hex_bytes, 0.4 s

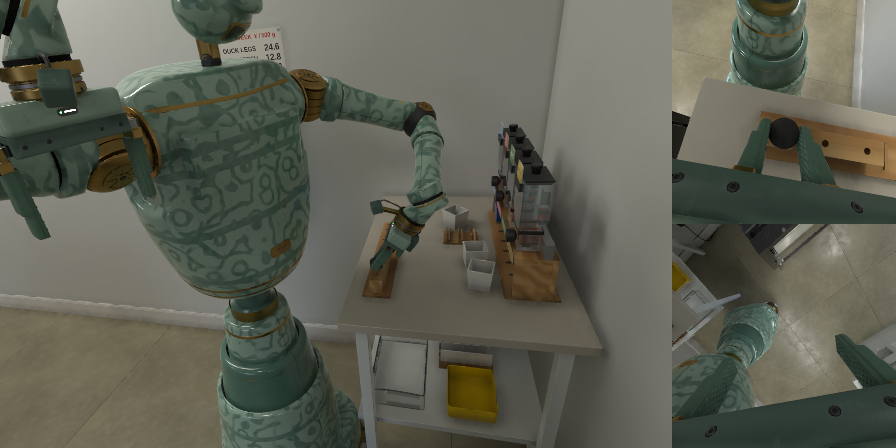R -290 154 410, 0 100 0, -61 0 -79, 110. L 50 524 819, -55 82 14, 26 1 96, 30. Base. Camera 610, -5 45 89, 99 10 0

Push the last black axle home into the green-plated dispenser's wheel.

80080080080080080000087B804756800800800FFF800800800
